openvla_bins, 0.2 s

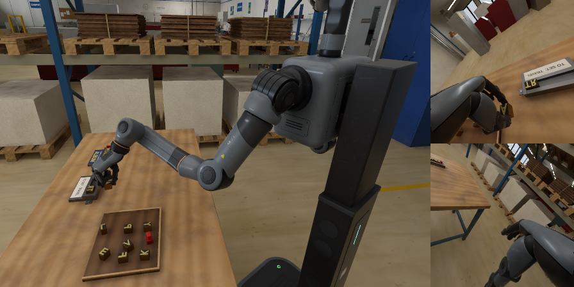R 285 -194 1297, -2 90 43, -65 -34 68, 96, tips 17 -13 122, 29 106 123, 6 107 125, -18 107 121. L -391 145 910, -1 90 44, 82 -25 52, 10, tips 16 -27 124, 25 -63 125, 6 -44 64, -13 -41 58. Base. Camera 1445, 2 -90 -43

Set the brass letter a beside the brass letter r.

128 128 128 128 128 128 255 128 128 128 128 128 128 128 128 128 128 128 128 97 118 149 128 142 135 0 128 127 128 128 128 128 128 128 128 128 128 128 128 128 128
